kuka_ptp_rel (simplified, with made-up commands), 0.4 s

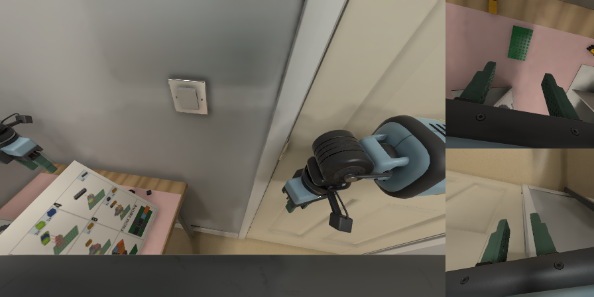R joints 110 53 -99 138 -95 84 -110, 318 -199 171, 0 0 -100, -26 96 0, 30. L joints 128 74 -124 77 99 -78 -10, 450 597 162, -1 0 -100, -17 -99 0, 64. Torso joints 471. Base. Head 0 48. Camera 149 0 589, 67 0 -74, 0 -100 0

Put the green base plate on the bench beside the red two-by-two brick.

R: PTP_REL {A1 0.00, A2 -0.02, A3 0.00, A4 0.04, A5 -0.01, A6 0.01, A7 0.06}
L: PTP_REL {A1 -14.33, A2 -2.68, A3 3.54, A4 -4.22, A5 1.13, A6 10.28, A7 -1.46}
